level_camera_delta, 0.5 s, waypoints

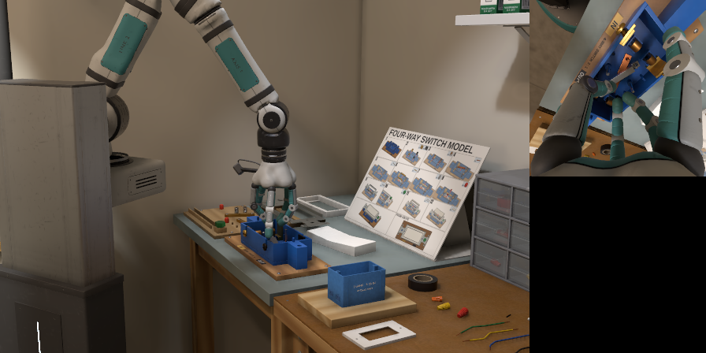R 22 438 1599, 1 100 6, 99 -2 16, 16, tips 0 -17 146, 92 -30 144, 9 12 146, -10 13 146, -93 -31 144. Base. Camera 521, 0 20 98, 100 1 0

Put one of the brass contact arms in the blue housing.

R455482633497435499503t500499501i521494486m500501501r499501500l480494486 B500500500
